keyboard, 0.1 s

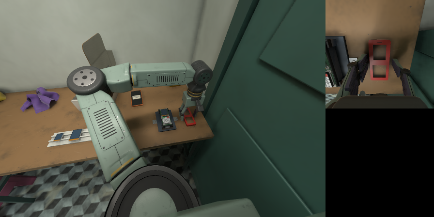R 137 451 366, 0 100 0, 98 0 18, 64. Base. Camera 470, 0 74 67, 100 0 0

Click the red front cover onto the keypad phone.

> x24
